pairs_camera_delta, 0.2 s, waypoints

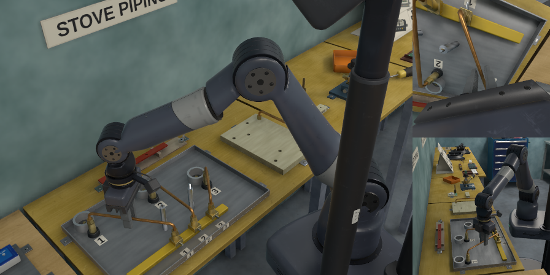R -181 195 1067, 4 82 57, -21 56 -80, 18. Base. Camera 842, -5 -81 -59

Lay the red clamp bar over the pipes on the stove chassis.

position x=+0 y=-1 z=-1 | base forward=+0 left=+0 turn_left=+0.0
